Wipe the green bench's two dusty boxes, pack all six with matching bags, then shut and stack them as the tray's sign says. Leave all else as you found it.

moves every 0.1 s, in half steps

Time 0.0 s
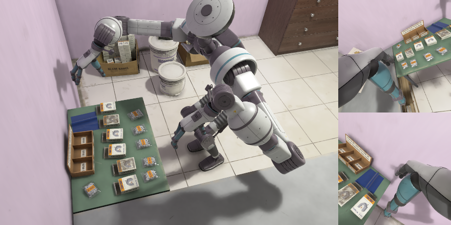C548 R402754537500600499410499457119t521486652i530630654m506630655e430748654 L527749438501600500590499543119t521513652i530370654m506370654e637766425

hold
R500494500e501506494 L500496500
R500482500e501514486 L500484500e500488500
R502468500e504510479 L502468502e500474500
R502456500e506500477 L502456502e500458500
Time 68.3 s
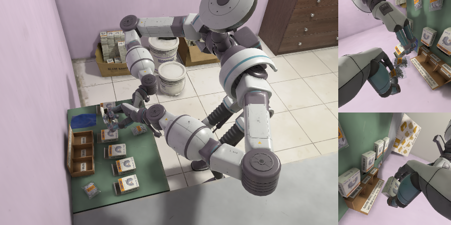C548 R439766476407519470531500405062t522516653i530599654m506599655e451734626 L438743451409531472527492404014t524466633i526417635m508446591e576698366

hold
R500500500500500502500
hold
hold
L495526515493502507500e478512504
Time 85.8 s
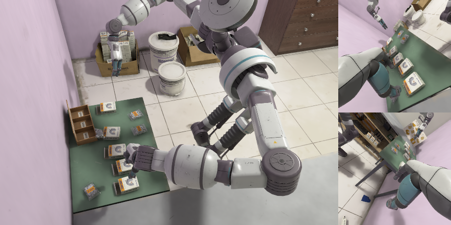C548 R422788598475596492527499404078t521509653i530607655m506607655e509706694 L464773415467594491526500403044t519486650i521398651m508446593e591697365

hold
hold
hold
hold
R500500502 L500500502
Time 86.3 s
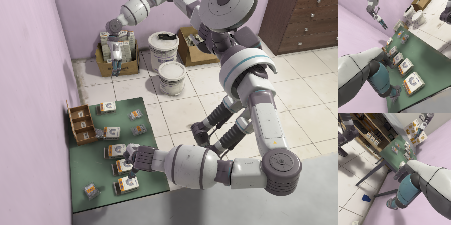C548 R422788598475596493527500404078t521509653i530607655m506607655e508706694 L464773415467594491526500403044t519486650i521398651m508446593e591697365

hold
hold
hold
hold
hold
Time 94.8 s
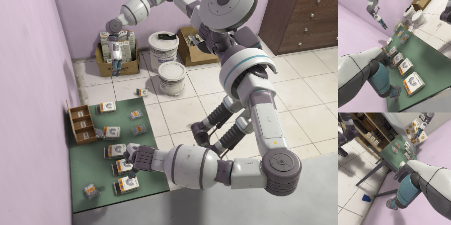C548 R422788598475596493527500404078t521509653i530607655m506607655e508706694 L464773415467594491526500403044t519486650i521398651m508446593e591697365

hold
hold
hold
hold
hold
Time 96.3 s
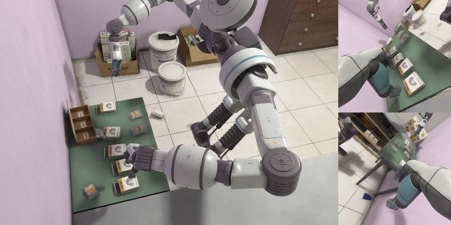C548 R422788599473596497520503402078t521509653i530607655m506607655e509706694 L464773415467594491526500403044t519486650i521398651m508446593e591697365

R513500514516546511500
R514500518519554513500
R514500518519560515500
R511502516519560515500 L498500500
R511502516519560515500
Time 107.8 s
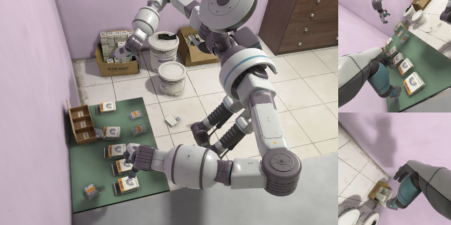C548 R437788633516566573403525498078t521509653i530607655m506607655e503706691 L464773415467594491526500403044t519486650i521398651m508446593e591697365

hold
hold
hold
hold
hold
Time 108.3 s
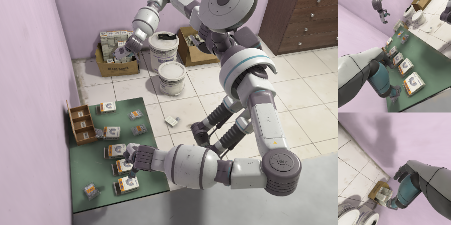C548 R437788633516566573403525498078t521509653i530607655m506607655e503706691 L464773415467594491526500403044t519486650i521398651m508446593e591697365

hold
hold
hold
hold
hold
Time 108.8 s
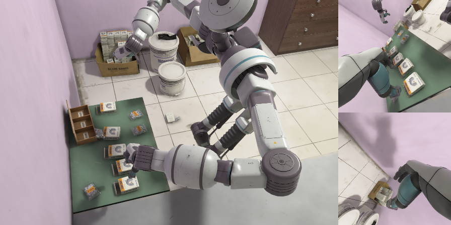C548 R437788633516566573403525498078t521509653i530607655m506607655e503706691 L464773415467594491526500403044t519486650i521398651m508446593e591697365

hold
hold
hold
hold
hold
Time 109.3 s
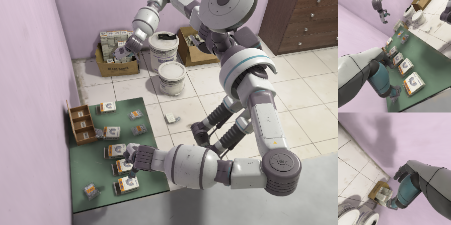C548 R437788633516566573403525498078t521509653i530607655m506607655e503706691 L464773415467594491526500403044t519486650i521398651m508446593e591697365

hold
hold
hold
hold
hold
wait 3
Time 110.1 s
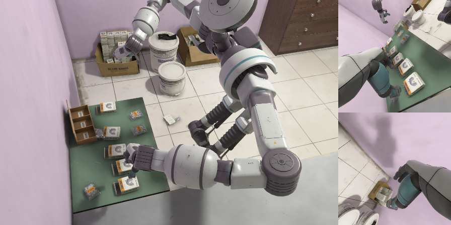C548 R437788633516566573403525498078t521509653i530607655m506607655e503706691 L464773415467594491526500403044t519486650i521398651m508446593e591697365

B499500494
B498499483
B497498468
B496498454
B494498442
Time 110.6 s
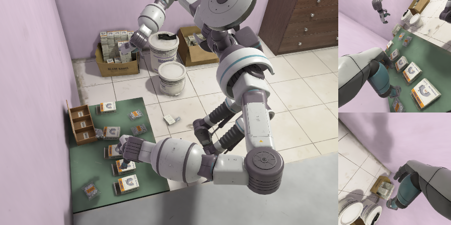C548 R448788649523566571403525508078t521509653i530607655m506607655e515706698 L453773429466594495517500401044t519486650i521398651m508446593e578697367

B493497433
B492497426
B492497421
B492497419
B492497420
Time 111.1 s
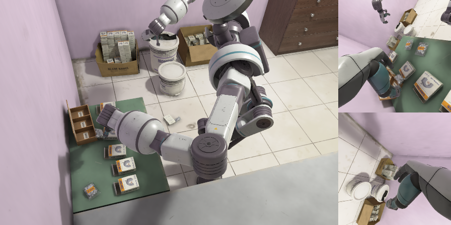C548 R486789686541566563409525533078t521509653i530607655m506607655e562706716 L432773474466594504490500401044t519486650i521398651m508446593e537697379

B492497423
B493497429
L502500498500500500500 B494498438
B495498449
B496498462
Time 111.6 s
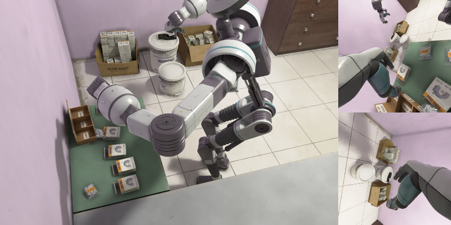C548 R523789709554566552419524553078t521509653i530607655m506607655e607706721 L424773513468594511468500405044t519486650i521398651m508446593e503697400

B498499475
L500500500
hold
hold
hold
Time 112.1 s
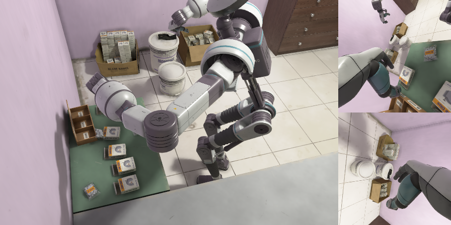C548 R528788711555566551420525555078t521509653i530607655m506607655e615706720 L423773518468594512465500406044t519486650i521398651m508446593e497697404

hold
hold
B500500497
B500499488
B499498474
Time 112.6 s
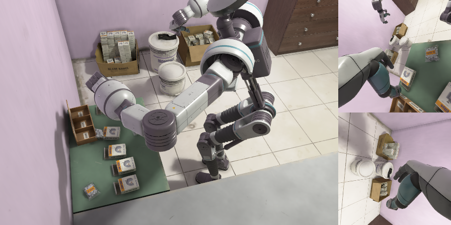C548 R532788712556566550421525557078t521509653i530607655m506607655e617706720 L423773522468594513463500407044t519486650i521398651m508446593e496697405

B498496460
B497494447
B497493437
B497493428
B496493423
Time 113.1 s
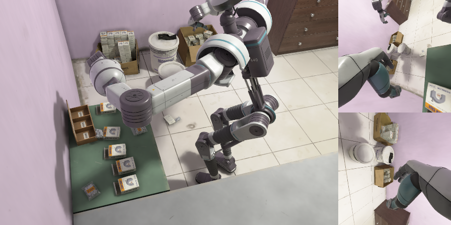C548 R571789726565566537435525572078t521509653i530607655m506607655e652706717 L425773563472594519445500417044t519486650i521398651m508446593e474697430

B496492419
B496492419
B496493422
B496493427
B497494435
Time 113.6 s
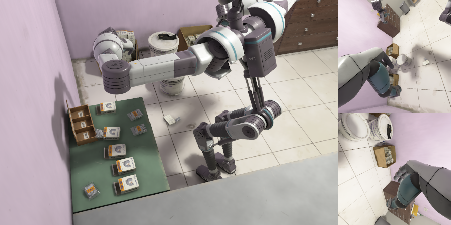C548 R624789731573566518457525587078t521509653i530607655m506607655e701706699 L439773613478594526424500435044t519486650i521398651m508446593e450697473

B498495444
B498496456
B499497469
B499498484
hold
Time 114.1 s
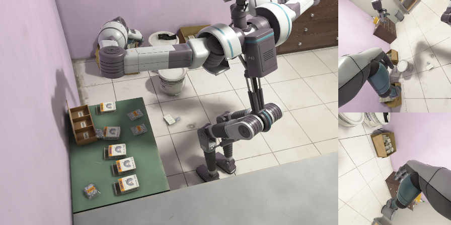C548 R647789728574566509467525591078t521509653i530607655m506607655e723706685 L450773633481594528417500444044t519486650i521398651m508446593e443697497

hold
hold
hold
hold
hold
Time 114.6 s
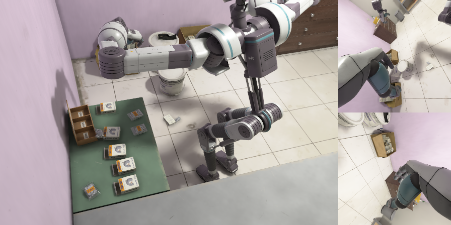C548 R647789728574566509467525591078t521509653i530607655m506607655e723706686 L450773633481594528417500444044t519486650i521398651m508446593e443697497

hold
hold
hold
B500497501
B501493502
B501488504
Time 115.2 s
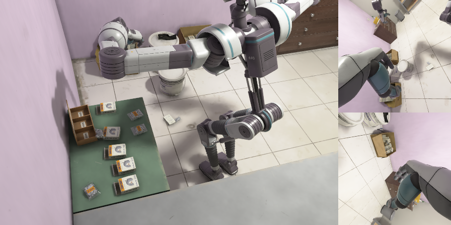C548 R647788729574566509467524591078t521509653i530607655m506607655e723706687 L450773633481594528417500444044t519486650i521398651m508446593e444697497

B501483505
B501478506
B502473507
B503470508
B503467509
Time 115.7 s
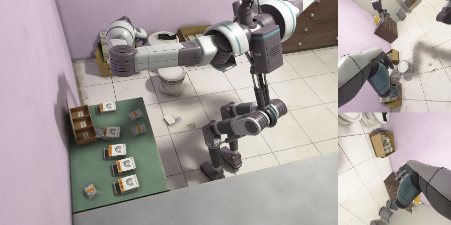C548 R652788738574566511464524590078t521509653i530607655m506607655e729706697 L458773638480594528419500442044t519486650i521398651m508446593e454697501

B503464510
B503462511
B503461512
B503460512
B503460511
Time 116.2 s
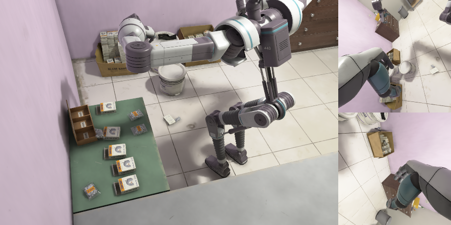C548 R660788753574566514461525589078t521509653i530607655m506607655e738706714 L469773644479594527421500438044t519486650i521398651m508446593e471697508

B503461511
B503462511
B503463511
B503466509
B503469508
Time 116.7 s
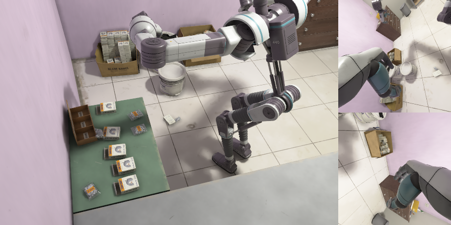C548 R666789767573566517458525587078t521509653i530607655m506607655e746706731 L480773652478594526423500436044t519486650i521398651m508446593e486697515

B502473508
B502477507
B501481506
B501486504
B500491503
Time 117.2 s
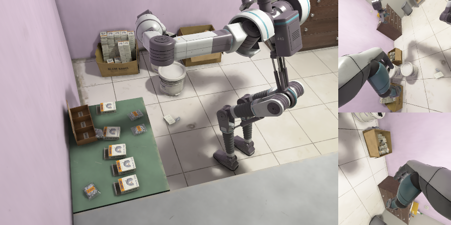C548 R669789775573566518456525586078t521509653i530607655m506607655e750706742 L486773656477594526425500434044t519486650i521398651m508446593e496697520

hold
hold
hold
hold
hold
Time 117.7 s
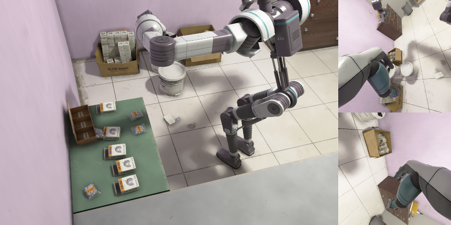C548 R669788775573566518456525586078t521509653i530607655m506607655e750706742 L485773655478594526425500434044t519486650i521398651m508446593e496697520

R498504502500498500500
R492504501500496500500
R488504500500494498500
R486506501498492498500
R484508501498490498500
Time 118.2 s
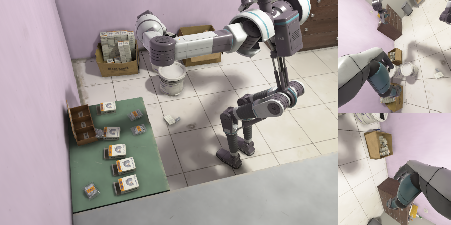C548 R667790776572566521452526584078t521509653i530607655m506607655e749706744 L486773656478594526425500434044t519486650i521398651m508446593e497697520

R480510502498490498500
R476512502498488498500e487508508
R474514503498486498500e489510508
R471516499498484498500e487510508
R465518498498482498500e484512511
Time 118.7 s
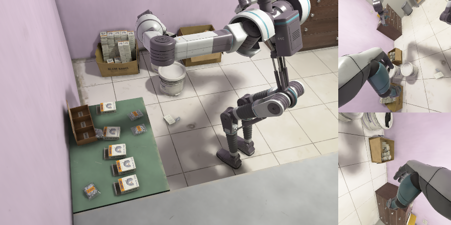C548 R660793776571565529443528577078t521509653i530607655m506607655e745708746 L486773656477594526425500434044t519486650i521398651m508446593e497697520

R463522497498480498500
R459524498496478499500
R454524494496476499500e478514512
R452526493496476499500e478520512
R451532489496474499500e478522512
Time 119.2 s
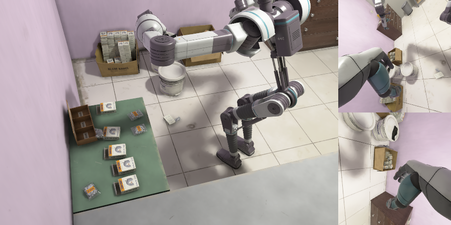C548 R649799775565565540430532563078t521509653i530607655m506607655e739711749 L486773656477594526425500434044t519486650i521398651m508446593e497697520

R446534486494474501500e476526511
R444534482494472501500e475532509
R443536478494472501500e473532509
R442540474494470501500e473532509
R438540471494470501500e473536509
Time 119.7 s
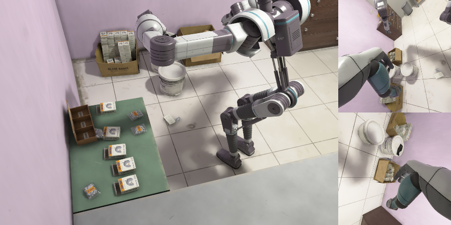C548 R633809770554567551416535543078t521509653i530607655m506607655e732719752 L486773656477594526425500434044t519486650i521398651m508446593e497697520

R437542467494470501500e473542507
R436544463494468503500e474548503
R435546459494468503500e476552501
R437546455494468503500e475554499
R438546451493468505500e478556494
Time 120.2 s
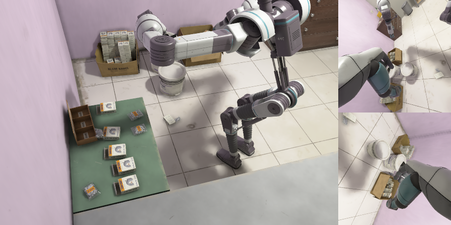C548 R616820760538570561408535517078t521509653i530607655m506607655e724731754 L486773656477594526425500434044t519486650i521398651m508446593e497697520

R439544448493470505500e482556493
R439544446493470507500e484558489
R441544444495470507500e483560487
R444542441496470509500e488562482
R448540439496472509500e490564479
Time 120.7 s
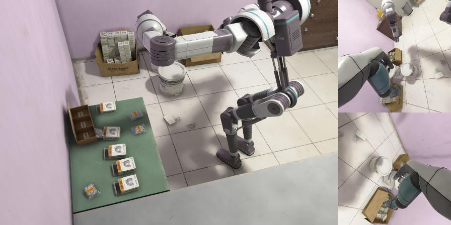C548 R600831746518575564405530491078t521509653i530607655m506607655e719747751 L486773656478594526425500434044t519486650i521398651m508446593e497697520

R450536440496474509500e494562477
R452536440496474511500e495562472
R454534439496476511500e498564470
R458534441496478511500e500564465
R460530440496478511500e501562463
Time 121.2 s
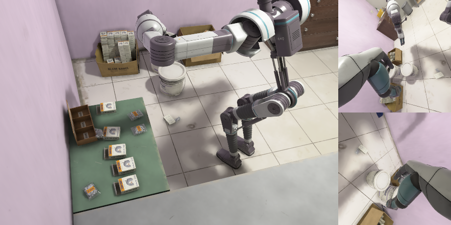C548 R588840731498578563407522471078t521509653i530607655m506607655e717763744 L486773656478594526425500434044t519486650i521398651m508446593e497697520

R465528444498480511500e505560460
R469526445498482513500e507556460
R472524450498484513500e508554458
R477522453498486511500e510552455
R479520455500486510500e512550453
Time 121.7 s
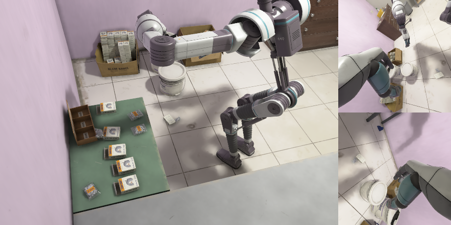C548 R580846718482578560411513457078t521509653i530607655m506607655e718777733 L486773656478594526425500434044t519486650i521398651m508446593e497697520

R482518457500488510500e512546455
R484518460500490510500e514544455
R485516466502490510500e514540455
R490514469502492510500e514536455
R492512471502494510500e514534457
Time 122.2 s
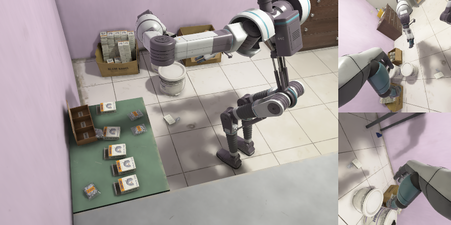C548 R576850709471575559414506450078t521509653i530607655m506607655e721788722 L486773656478594526425500434044t519486650i521398651m508446593e497697520

R495514474501494508500e515532459
R494512479501494508500e513528459
R496510480501496506500e513524461
R499510482503496506500e512520465
R499508484e512520467
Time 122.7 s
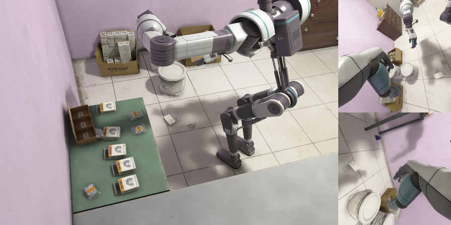C548 R574853704464573559416502446078t521509653i530607655m506607655e724795712 L486773656478594526425500434044t519486650i521398651m508446593e497697520

R501508486501498504500e511516471
R502506489501498504500e512514475
R502508489501498504500e510510478
R501506494e507508480
R499502496502500502500
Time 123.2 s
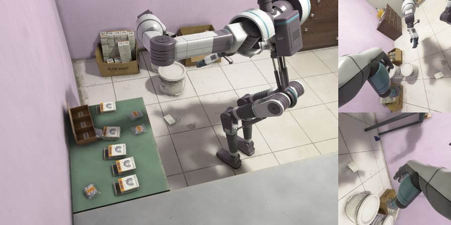C548 R575854701462571559416500445078t521509653i530607655m506607655e727798706 L486773656477594526425500434044t519486650i521398651m508446593e497697520

R499502496
hold
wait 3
L497500496
L495500493498498500500
L492500487498496500500
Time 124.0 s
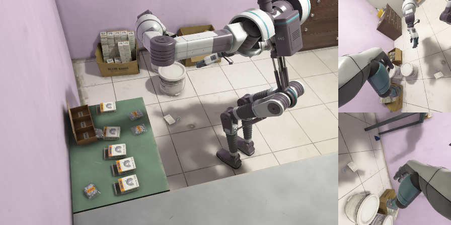C548 R575854701462571559416500445078t521509653i530607655m506607655e727799705 L485773655477594525425500434044t519486650i521398651m508446593e497697520

L490500481496494503500
L487502476496494503500
L485500472496492503500
L482502467494490501500
L481502463494490501500e514498477
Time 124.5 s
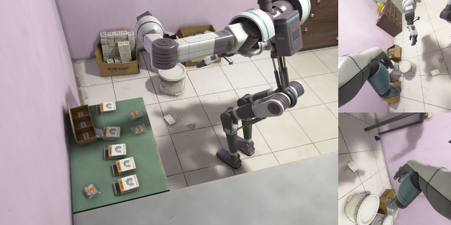C548 R575854701462571559416500445078t521509653i530607655m506607655e727798705 L482773649474594521429496429044t519486650i521398651m508446593e499697515

L478502459494488503500e516500475
L478502457493486503500e518500468
L477506451493484503500e522506463
R500500500 L476506450493484503500e522510463
L478506447492482501500e524514463
